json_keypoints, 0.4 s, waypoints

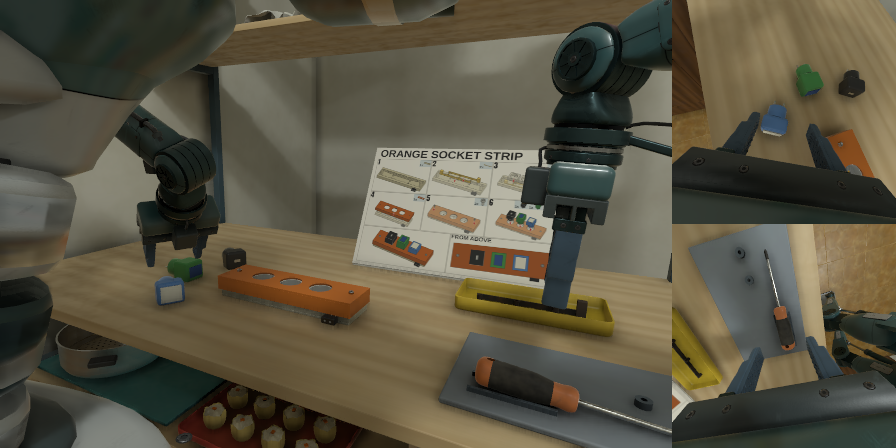R 292 -363 143, 1 6 -100, -97 24 1, 60. L 433 187 90, 46 48 -75, 75 -66 4, 66. Base. Camera -140 -244 281, 95 25 -20, 25 -97 1
{"right": {"points": [291.0, -370.2, 262.6, 331.1, -372.4, 142.7, 253.3, -352.8, 143.1]}, "left": {"points": [378.2, 129.7, 179.8, 465.4, 158.9, 91.6, 401.2, 215.4, 88.5]}, "base": [0.0, 0.0, 0.000]}

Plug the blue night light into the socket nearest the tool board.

{"right": {"points": [290.9, -370.2, 261.9, 331.0, -372.4, 141.9, 253.2, -352.8, 142.4]}, "left": {"points": [374.3, 134.9, 166.7, 463.2, 169.0, 82.0, 399.8, 226.4, 81.8]}, "base": [-0.2, -0.1, 0.000]}
